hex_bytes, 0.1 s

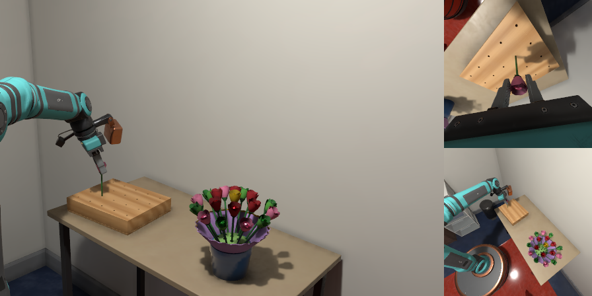R -366 583 1456, 30 94 16, -47 0 88, 32. Base. Camera 735, 2 32 95, 100 -6 0

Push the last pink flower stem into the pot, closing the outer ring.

7E08007B48017F8800BCC800800800
